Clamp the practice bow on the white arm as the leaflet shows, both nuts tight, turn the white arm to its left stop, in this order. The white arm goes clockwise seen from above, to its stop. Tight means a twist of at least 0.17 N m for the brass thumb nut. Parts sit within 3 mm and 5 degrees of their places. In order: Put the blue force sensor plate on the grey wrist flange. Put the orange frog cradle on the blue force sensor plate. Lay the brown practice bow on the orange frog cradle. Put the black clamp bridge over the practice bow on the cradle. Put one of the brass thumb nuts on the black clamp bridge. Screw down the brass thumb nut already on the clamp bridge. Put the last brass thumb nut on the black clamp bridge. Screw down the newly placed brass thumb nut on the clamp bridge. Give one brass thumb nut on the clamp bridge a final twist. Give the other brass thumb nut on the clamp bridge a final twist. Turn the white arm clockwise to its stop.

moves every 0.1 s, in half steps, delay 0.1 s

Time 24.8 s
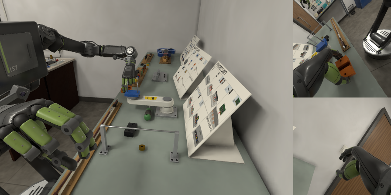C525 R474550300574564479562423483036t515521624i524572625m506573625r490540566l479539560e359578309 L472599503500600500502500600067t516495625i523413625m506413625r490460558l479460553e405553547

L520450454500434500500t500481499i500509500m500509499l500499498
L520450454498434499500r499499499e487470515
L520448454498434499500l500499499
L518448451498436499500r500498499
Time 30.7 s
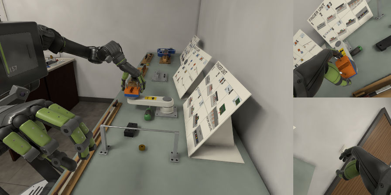C525 R474550300574564479562423483036t515521624i524572625m506573625r490540566l479539560e359578309 L483587464500600500401500515081t515501624i524405625m506405625r490459560l479461554e422561532

Lr499499503l500500503
Lr500500502
Lr500500502l501500502
hold
R496500505 L498494501r500501501l500500502
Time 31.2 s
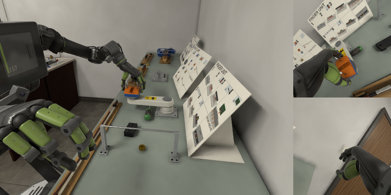C525 R474550300574564479562423483036t515521624i524572625m506573625r490540566l479539560e359578309 L483587464500600500401500515081t515501624i524405625m506406625r490459564l479461558e422561532

R494504521501500502500 L498478501r500501501
R490512543500498506500 L497456503r500501501l500500501
R485522573501498511500 L491428508498500499500
R479530594502498513500 L482406513496500499500
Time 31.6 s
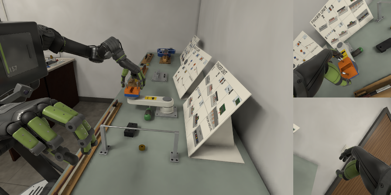C525 R472554309571568480565426482036t515521624i524572625m506573625r490540566l479539560e359581311 L482578464500600499401500515081t515501624i524405625m506406625r490460566l479461560e424558532

R477534610504496514500 L463398529494500500500e497452526
R477538616504496516500 L441404545489500503500t500494500i499506500m500506500e469448549
R477538616503496518500 L423428559484500504500t500488500i499512500m500512500
R475538616503496518500 L415460565480500503500t500488500i500512500m500512500
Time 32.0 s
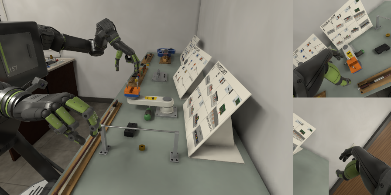C525 R467562334563576483574435482036t515521624i524572625m506573625r490540566l479539560e364588320 L471559473499600492401501515069t515495624i523411625m506412625r490460566l479461560e417547542

R476536612503496518500 L433522551478500504500t500489500i500512500m500512500
R478536612504496516500 L457578533478500504500t500506500i500493500m500496500
R481538611504496516500 L479610517480500505500t500513500i500487500m500486500
R479540610503494518500 L492618506482500503500m500486500
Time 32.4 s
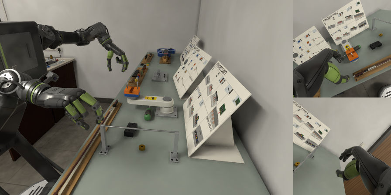C525 R462571359554583487581444482036t515521624i524572625m506573625r490540566l479539560e373596333 L460572480497597477401500515068t515495625i524411626m506413626r490460566l479461560e392533556

R479542610505494518500 L498616501485500502500
R480542613505496518500 L496608501487500501500t500495500i500504500m500506500
R477540614503496518500 L495584503491498502500t500489500i500512500m500512500
R476538614503496518500e524514584 L496556501494498500500t500489500m500512500
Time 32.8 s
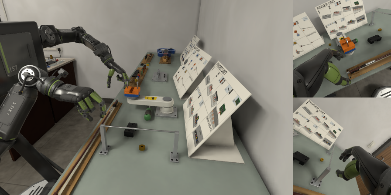C525 R457581384543590491588456484036t515521624i524572625m506573625r490540566l479539560e379601351 L461594480495595468401500515068t515495625i524412626m506413626r490460566l479461560e389534556

R476540614505496518500 L496528499496500499500t500489500i500511500m500512500
R479540610506496516500 L497508497t500490500i500511500m500511500
R479544600504496516500 Lt500490500i500505500m500505500
R481548586504496516500 Lt500498500i500505500m500504500
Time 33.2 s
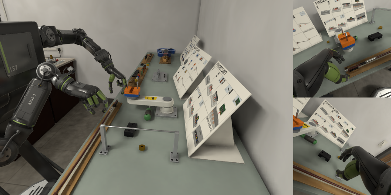C525 R453590408532595494593467485036t515521624i524572625m506573625r490540566l479539560e381603369 L461598480495594466401500515042t515482625i524425626m506426626r490460566l479461560e389535556

R488546557503496511500 Lt500497500
R494538527502498509500 Lt500497499i500504499m500503499
R498522508e496502499 Lt500497500i500501500m500500499
R498506499 Lt500499500
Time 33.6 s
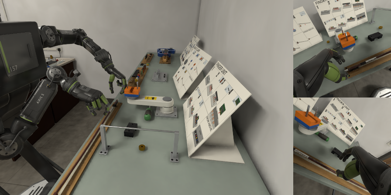C525 R451599417526597496596474486036t515521624i524572625m506573625r490540566l479539560e379604373 L460598480495594466401500515035t515479624i524429625m506429625r490460566l479461560e389535556

Lm500499500
hold
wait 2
L499498498
L499498496
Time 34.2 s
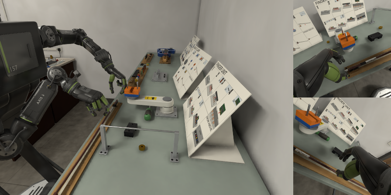C525 R451599417526597496596474486036t515521624i524572625m506573625r490540566l479539560e379604373 L461598480495594466401500515036t515479624i524428626m506428625r490460566l479461560e389535556

R497496497
hold
R499498498
hold
R497504495t500505500i500495500m500496500 L499504498t500495500i500506500m500504501
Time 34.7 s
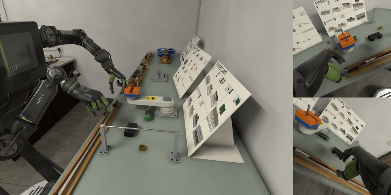C525 R451599416526597496596474486036t515521624i524572625m506573625r490540566l479539560e379604373 L461598480495594466401500515036t515479624i524428626m506428625r490460566l479461560e390536556

R495516490500498500500 L497516495
R492528485500496500500t500505500i500495500m500496500 L498528493t500495500i500506500m500505500
R492540485500496500500t500503500i500496500m500496500 L498538493i500502499m500502499
R495542488t500505499i500497500m500498500r500500499l500500499 L497538495t500492498i499505499m500504498r500500499l500500499
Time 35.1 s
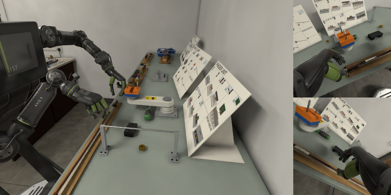C525 R450603414525597496596474488026t515527624i524567625m506568625r490540566l479539560e374605368 L461603479495594466401500515025t515473624i524434626m506432625r490460566l479461560e390540555

R496534493t500501500i500499500m500498500l499500500 L497532497t500498500i500502500m500501500r499500500l501500500
R499520498t500506498i499497499m500498499l500500499 L499518498t500493498i500504499m500504499r500500499l500500498
Rt500499500i500501500m500499500l500500501 Lt500503501i500498500m500500501r500500501l500500501
R499502498i500501500r500500501l501500500 Ll500500501
